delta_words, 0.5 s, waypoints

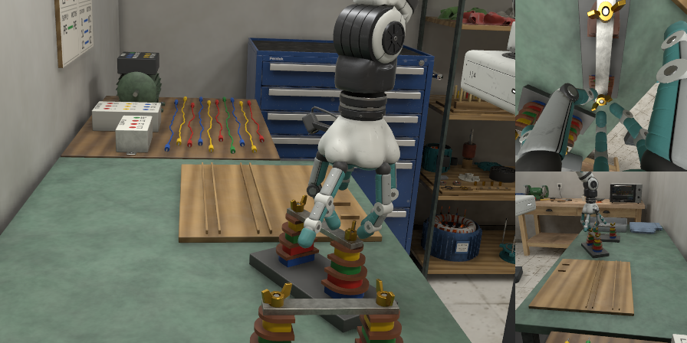R 142 321 789, 0 100 0, 95 0 -32, 29, tips 0 -23 147, 112 -37 129, 13 18 147, -13 18 146, -113 -37 129. Base. Camera 451, 1 31 95, 100 -4 0

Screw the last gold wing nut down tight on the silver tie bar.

R down 9 tipaway 0 close 11t500506500i500500500m497496500r502496500l500500500 B500500500
